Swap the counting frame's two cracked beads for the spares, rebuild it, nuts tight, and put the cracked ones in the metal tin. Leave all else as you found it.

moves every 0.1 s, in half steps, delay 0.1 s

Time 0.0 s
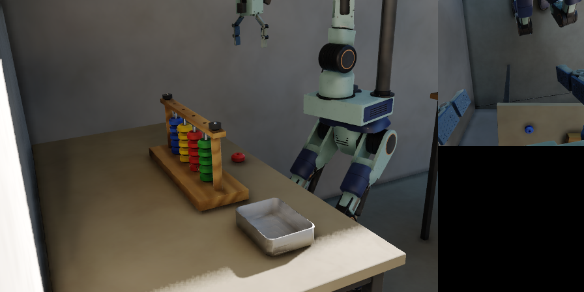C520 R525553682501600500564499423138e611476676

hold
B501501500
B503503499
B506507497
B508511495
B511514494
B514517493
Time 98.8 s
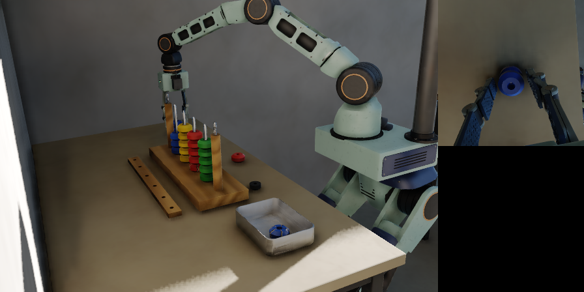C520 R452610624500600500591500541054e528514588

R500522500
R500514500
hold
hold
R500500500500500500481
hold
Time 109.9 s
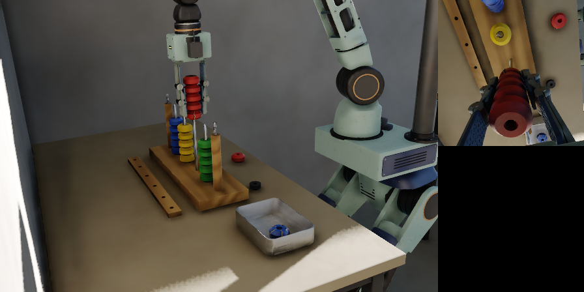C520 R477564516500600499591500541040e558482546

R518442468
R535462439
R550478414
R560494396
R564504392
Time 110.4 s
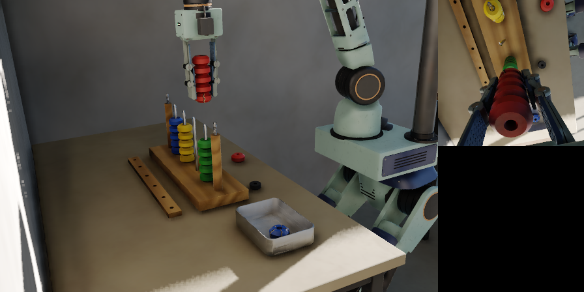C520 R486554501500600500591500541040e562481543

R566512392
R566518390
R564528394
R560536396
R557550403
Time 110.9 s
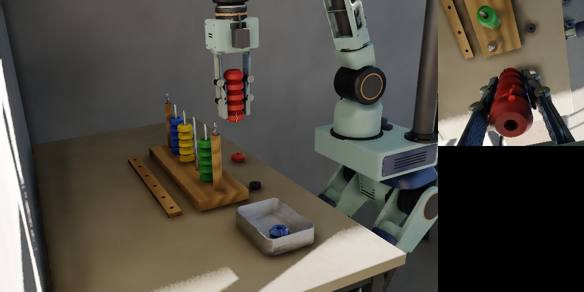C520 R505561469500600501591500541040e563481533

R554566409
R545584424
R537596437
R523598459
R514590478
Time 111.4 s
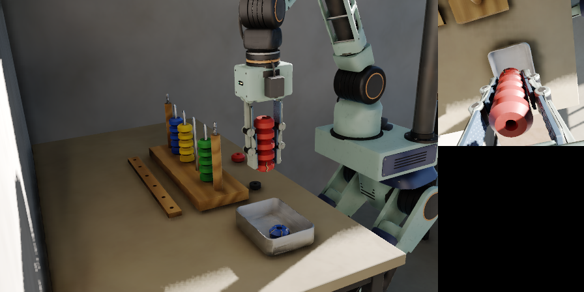C520 R517584450500600501591499541040e557487522

R505568491
R502544498
R500522500
hold
hold
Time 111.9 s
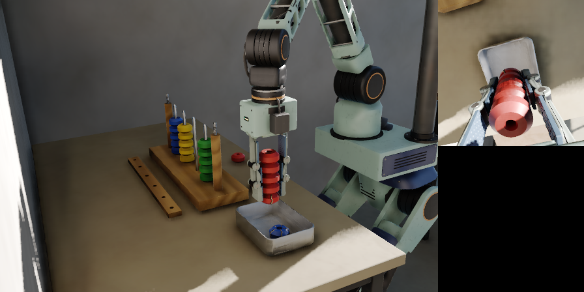C520 R517595449500600500591500541040e554489520

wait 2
R499512508
R496528515
R492544519
R490554517
R493552513
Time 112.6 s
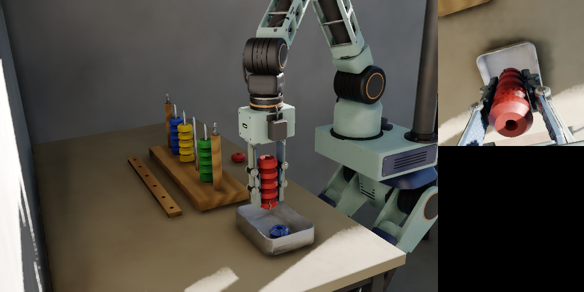C520 R516600451500600500591500541040e553490520

R497544506
R500530502
R502520500500500500512
hold
R500502500
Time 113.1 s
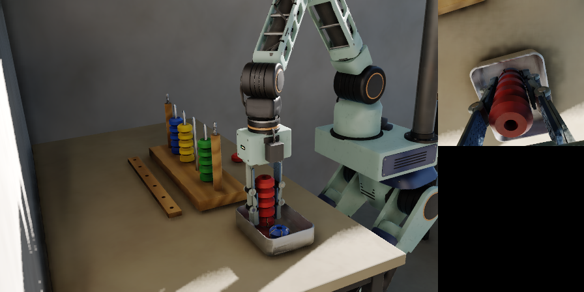C520 R516611453501600500591500541042e549493518

hold
hold
R500492500
R500484500
R500480500
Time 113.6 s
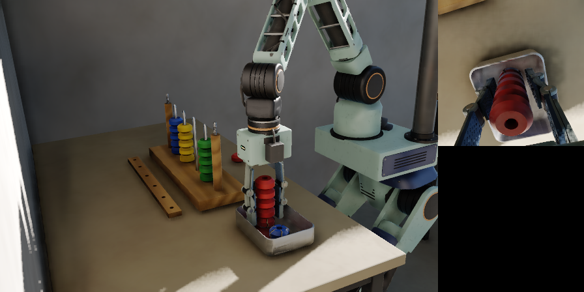C520 R516610453500600500591500541052e549492518

R500484500
hold
R500498500
R500500500500500500483
hold
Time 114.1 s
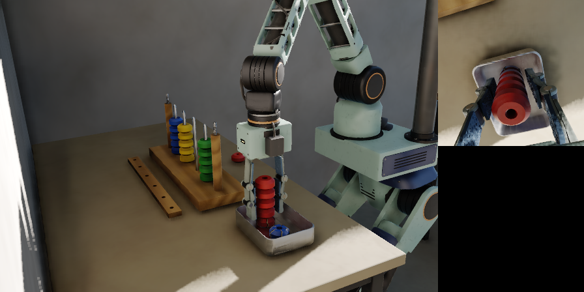C520 R516608453500600500591500541052e550491519

hold
hold
hold
hold
R500500500500500500492
hold
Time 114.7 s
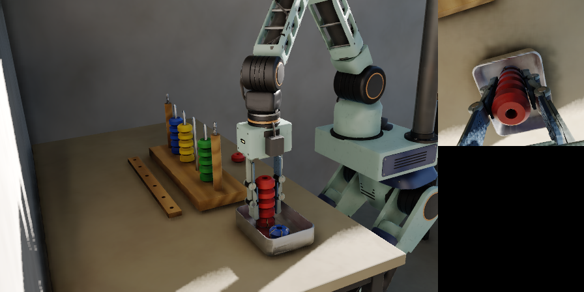C520 R516608453500600500591500541040e550491519

hold
hold
R500500500500500500504
hold
hold
R500480500
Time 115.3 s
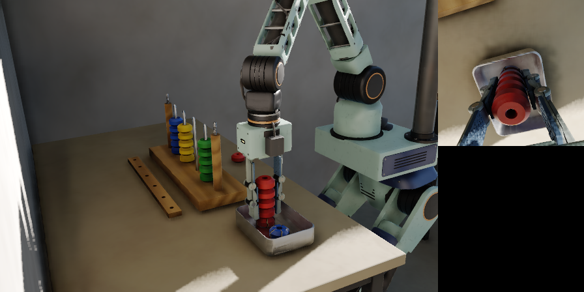C520 R516608453500600500591500541040e550491519

R500460500
R500450502
R497452510
R496462537
R494474565
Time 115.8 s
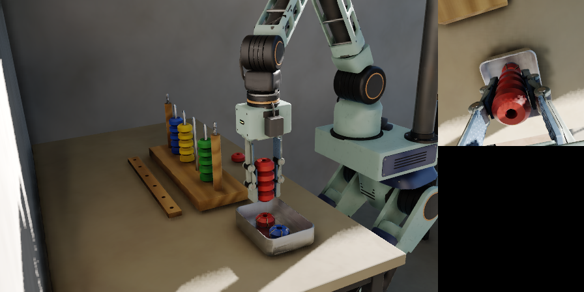C520 R515596456500600500591500541040e555487524

R489484596
R488490616
R487496628
R487498630
R487500630
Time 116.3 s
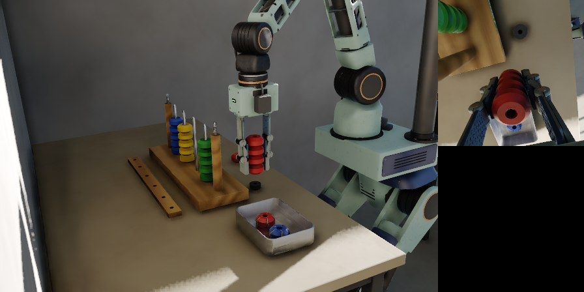C520 R512594488500600499591500541040e567479539

R487500630
R487502630
R487504630
R487506628
R487506628
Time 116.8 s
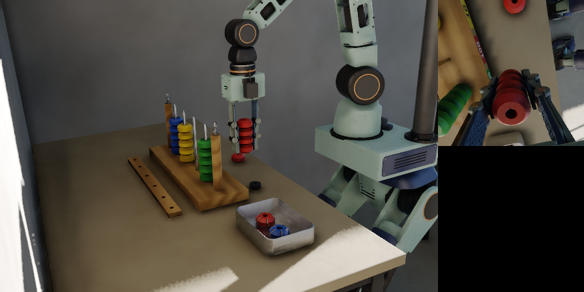C520 R508595523501600499591500541040e577477547

R488504620
R490502604
R493504575
R496502549
R497500523
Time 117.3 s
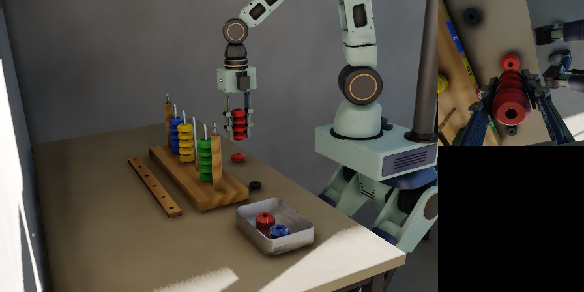C520 R506596547501600499591500541040e577476550

R499500506502500502500
hold
hold
R498518498
R498536498
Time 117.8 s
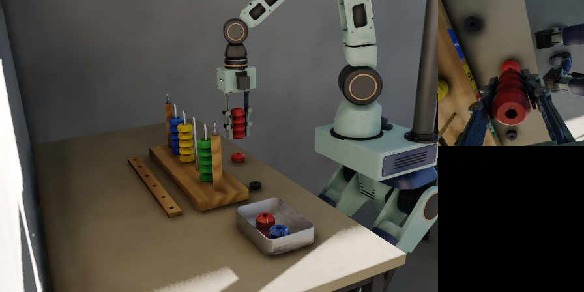C520 R506597548500600500591500541040e577477550

R498548498
R500548500
R500538500
R500524500500500500514
R500512500
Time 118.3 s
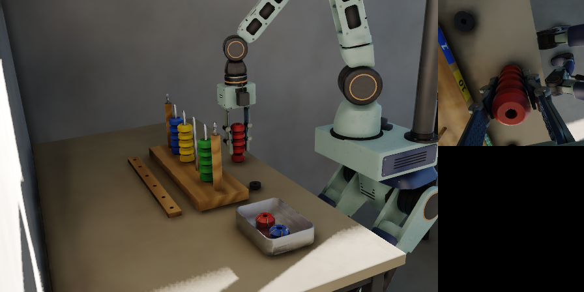C520 R505608548500600500591500541040e569478551

hold
hold
R500500500
R500508500
R500516500
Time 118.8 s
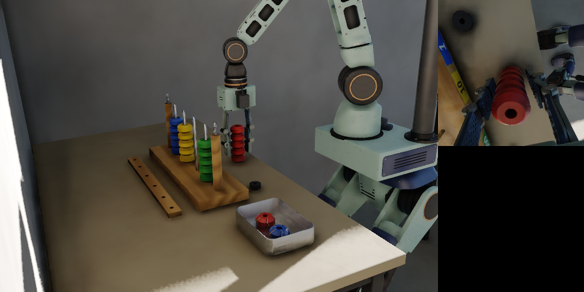C520 R505609548500600500591500541054e568478551

R500518500
R500514500
R502508500
hold
hold
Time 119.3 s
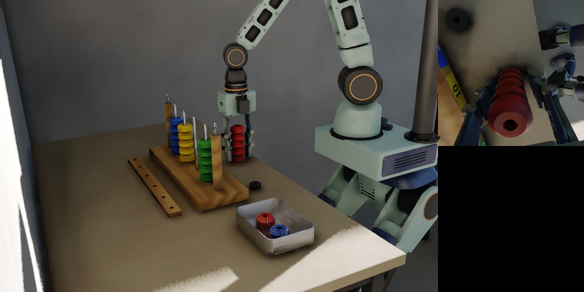C520 R506613548500600500591500541054e566479551

R498500500500500500481
hold
hold
hold
hold
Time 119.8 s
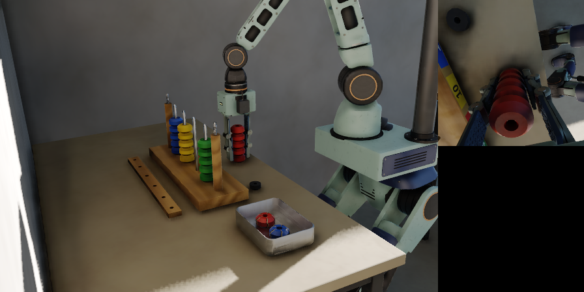C520 R505613548501600500591500541040e565479551

hold
R500500500500500500493
hold
R500500500500500500504
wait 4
R500482500
R500458498
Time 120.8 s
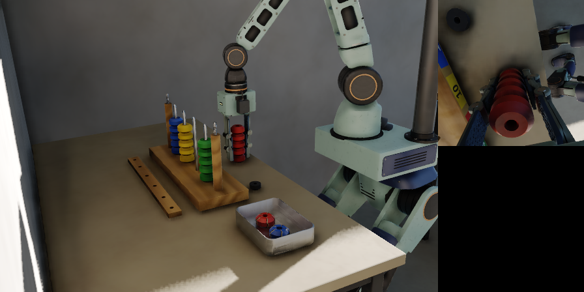C520 R505612548501600500591499541039e567479551

R500430498
R498412496
R493400491
R486396484
R477400475
